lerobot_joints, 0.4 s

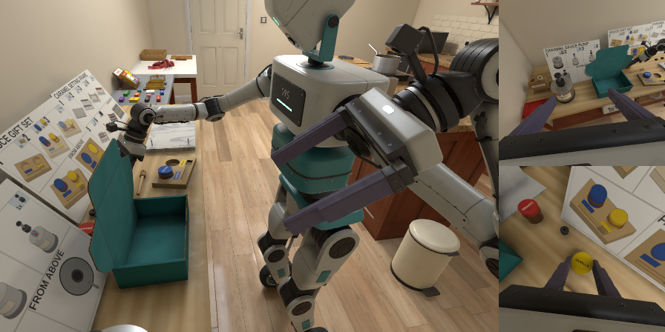R joints 53 28 -46 77 -133 73 9, 661 -181 892, 47 20 -86, 39 -92 0, 51. L joints -37 68 99 131 -70 95 14, 322 391 1234, 74 -24 -63, -27 -96 5, 128. Torso joints 394. Base. Camera 470 652 1450, -28 -80 -54, -95 30 4
{"right_j1.pos": 52.9, "right_j2.pos": 28.1, "right_j3.pos": -46.0, "right_j4.pos": 77.3, "right_j5.pos": -132.6, "right_j6.pos": 73.0, "right_j7.pos": 9.4, "right_grip.pos": 40, "left_j1.pos": -36.8, "left_j2.pos": 68.5, "left_j3.pos": 99.3, "left_j4.pos": 131.2, "left_j5.pos": -69.6, "left_j6.pos": 95.2, "left_j7.pos": 14.5, "left_grip.pos": 100, "t1.pos": 393.9, "forward.pos": 0.0, "left.pos": 0.0, "turn_left.pos": 0.0}

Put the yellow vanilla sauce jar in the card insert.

{"right_j1.pos": 55.0, "right_j2.pos": 28.9, "right_j3.pos": -45.4, "right_j4.pos": 79.7, "right_j5.pos": -131.4, "right_j6.pos": 76.6, "right_j7.pos": 10.4, "right_grip.pos": 32, "left_j1.pos": -36.7, "left_j2.pos": 68.4, "left_j3.pos": 99.4, "left_j4.pos": 131.2, "left_j5.pos": -69.6, "left_j6.pos": 95.2, "left_j7.pos": 14.4, "left_grip.pos": 100, "t1.pos": 394.0, "forward.pos": 0.0, "left.pos": 0.0, "turn_left.pos": 0.0}
